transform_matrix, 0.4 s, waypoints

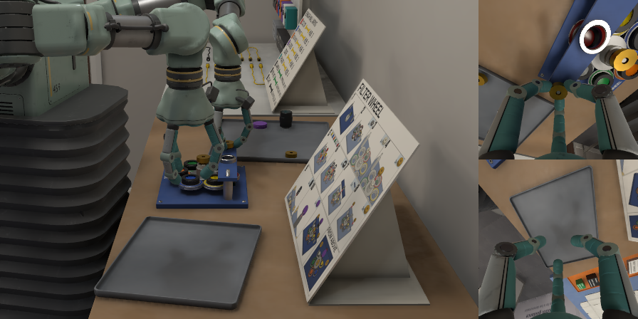R 458 -301 158, 0 0 -100, 69 -73 0, 46, tips 0 -31 146, 27 16 147, -27 15 146. L 447 105 78, 0 0 -100, -32 -95 0, 22, tips 0 19 145, 15 -11 145, -19 -8 145. Base. Camera 753 -1381 573, -17 93 -33, 98 19 1
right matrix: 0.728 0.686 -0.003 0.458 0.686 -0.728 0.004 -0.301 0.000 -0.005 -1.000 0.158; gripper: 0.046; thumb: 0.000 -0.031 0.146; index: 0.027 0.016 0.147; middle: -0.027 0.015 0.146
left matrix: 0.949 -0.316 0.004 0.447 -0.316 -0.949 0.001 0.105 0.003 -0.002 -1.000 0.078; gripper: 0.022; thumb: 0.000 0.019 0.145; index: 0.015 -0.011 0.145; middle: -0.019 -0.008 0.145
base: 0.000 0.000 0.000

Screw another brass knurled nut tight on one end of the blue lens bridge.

right matrix: 0.728 0.686 -0.003 0.458 0.686 -0.728 0.003 -0.301 0.000 -0.004 -1.000 0.158; thumb: 0.000 -0.030 0.146; middle: -0.026 0.015 0.146
left matrix: 0.920 -0.392 0.002 0.446 -0.392 -0.920 0.002 0.105 0.001 -0.002 -1.000 0.079; gripper: 0.007; thumb: 0.000 -0.005 0.133; index: -0.011 0.010 0.125; middle: 0.014 0.005 0.124
